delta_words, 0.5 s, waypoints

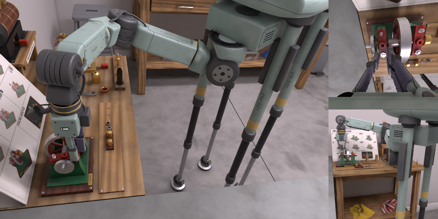R -178 550 454, 0 100 0, -9 0 100, 19. Base. Camera 666, 6 65 76, 100 -9 0

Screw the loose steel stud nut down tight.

R right 3 down 1 away 1 ccw 7 close 19 B500500500
